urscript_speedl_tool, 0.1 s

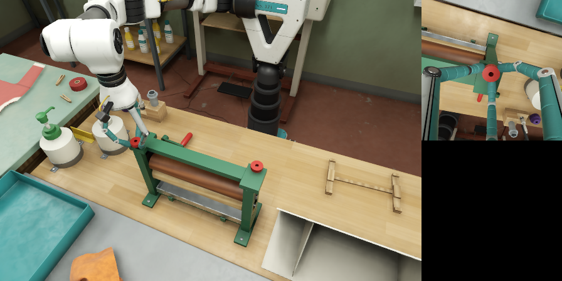R -228 564 507, -1 100 1, -77 -2 64, 23, tips 0 -20 198, 15 8 198, -15 9 198. Base. Camera 830, -4 75 66, 100 5 0

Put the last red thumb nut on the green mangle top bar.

speedl(in_tool([0.000, 0.000, 0.000, -0.01, -0.02, 2.15]), a=5)
rq_move(243)
set_thumb([0.000, 0.000, 0.000])
set_index([0.009, 0.002, 0.005])
set_middle([0.000, 0.000, 0.000])
set_base([0.000, 0.000, 0.00])
